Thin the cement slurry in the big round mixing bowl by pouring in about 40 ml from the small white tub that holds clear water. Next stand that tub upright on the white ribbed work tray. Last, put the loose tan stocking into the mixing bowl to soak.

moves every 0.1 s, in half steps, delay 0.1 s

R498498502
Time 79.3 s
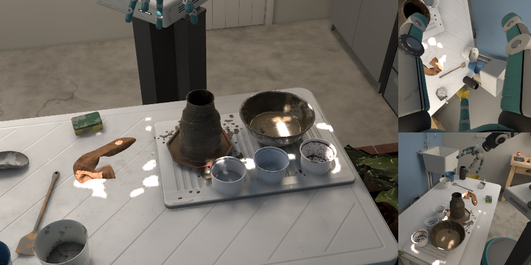C541 R473644527502573432414466461158t500410647i585472647m553573647r447573647l415472647e434558656

R498500494t500504500i496501500m498497500r502497500l504501500
R495504484502502502500t500507500i493502500m496494500r504494500l507502500
R493512464506502504500t500510500i491503500m494492500r506492500l509503500
R495520440508500505500t500506500i499501500m499498500r501498500l501501500
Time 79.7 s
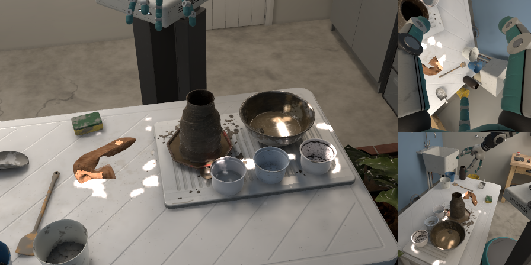C541 R472645524500574433414466462152t500416647i580474647m549568647r451568647l420474647e435557654

R500530422513498509500t500508502i487504503m492489503r508489503l513504503
R507538411517496513500t500496500i499500500m500499500r500499500l501500500
R519546410519492513500t500498499i498501499m499499499r501499499l502501499
R529552413521486512500t500501499i501500498m501501498r499501498l499500498
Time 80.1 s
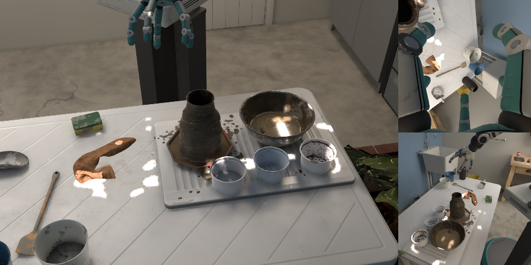C541 R473653506496581442418464456139t500420648i573476648m545562648r455562648l427476648e443558634

R538556425523482512500i499500500m499500500r501500500l501500500
R547558436525480510500t500517501i479507501m486482501r514482501l521507501
R554560448527476508500t500501500i500500499m500500499r500500499l500500499
R557560460524474504500t500507500i490503500m494492500r506492500l510503500
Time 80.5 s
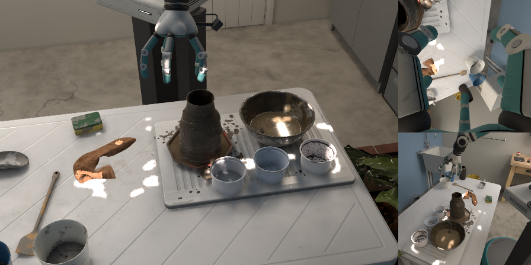C541 R482666490496591458428468438120t500430648i563479648m539554648r461554648l436479648e452568608

R558562471524472500500t500493499i510497499m507509499r493509499l490497499
R559562479524472498500
R557566486522472496500m505507499r495507499
R555570490520470494500i504499499l496499499
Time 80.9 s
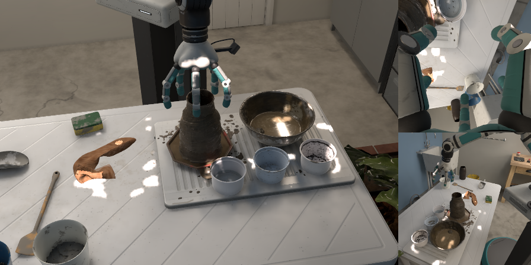C541 R496681484502597476444481420135t500424647i571477647m544561647r456561647l429477647e459582590

R554576494519470492500
R552582498519470490500
R548590502515474491500
R542594505511478491500
